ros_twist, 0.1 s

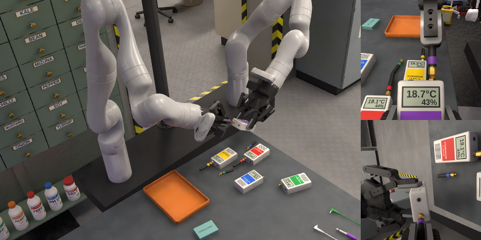R 395 -94 144, 1 82 -57, -13 -57 -81, 8. L 408 1 98, 0 -81 -59, -100 0 0, 44. Camera 1182 -837 971, -65 47 -60, 65 76 -10

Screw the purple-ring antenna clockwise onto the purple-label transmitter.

right_twist: {linear: {x: -0.005, y: -0.003, z: 0.006}, angular: {x: -0.02, y: 0.01, z: -0.02}}
right_gripper: {position: 0.019}
left_twist: {linear: {x: 0.000, y: 0.000, z: 0.000}, angular: {x: 0.00, y: 0.00, z: 0.00}}
left_gripper: {position: 0.034}
